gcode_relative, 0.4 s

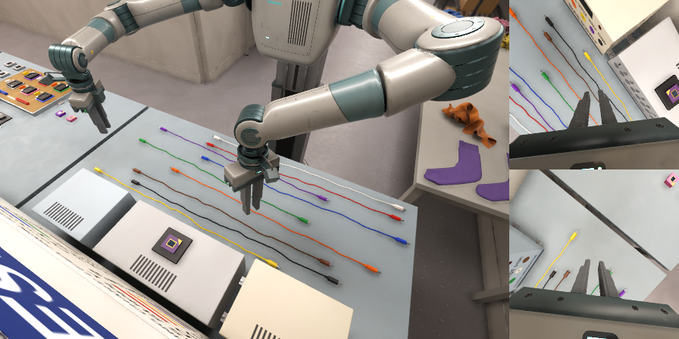R 606 -500 150, 5 -10 -99, -87 -49 1, 20. L 655 141 164, 15 5 -99, 87 -47 11, 20. Base. Camera 932 290 729, -55 -28 -78, -46 89 1

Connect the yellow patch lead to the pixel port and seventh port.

T1 G91 G1 X69.4 Y-7.0 Z-57.7 A-2.0 B-0.9 C-19.3 S20.3
T2 G91 G1 X40.2 Y65.7 Z-64.9 A1.4 B-2.5 C18.5 S20.4
